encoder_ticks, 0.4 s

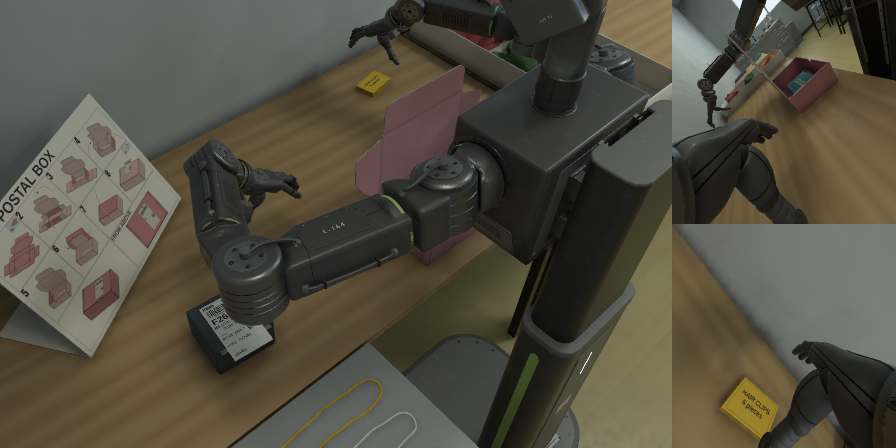R joints 69 38 -69 62 65 -52 11, 691 -260 97, 0 0 -100, 98 22 0, 81, tips 13 -30 91, 17 108 92, 3 109 92, -10 110 89, -26 104 71. L joints 79 82 -88 109 122 -67 -73, 398 298 143, 0 -3 -100, 1 100 -3, 81, tips 12 25 95, 17 -104 97, 3 -104 96, -11 -104 93, -24 -100 76. Torso joints 697. Base. Camera -332 794 1076, 50 -45 -74, -67 -75 1
2830,2476,1259,2753,2789,1459,2176,81,13,-30,91,17,108,92,3,109,92,-10,110,89,-26,104,71,2942,2976,1044,3293,3441,1291,1214,81,12,25,95,17,-104,97,3,-104,96,-11,-104,93,-24,-100,76,697,0,0,2048

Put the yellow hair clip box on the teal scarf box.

2764,2430,1260,2654,2778,1550,2140,81,13,-18,99,17,86,104,3,89,105,-10,90,102,-24,89,86,2942,2976,1044,3293,3441,1291,1214,81,12,26,95,18,-106,94,3,-104,96,-11,-105,93,-25,-101,75,697,0,0,2048
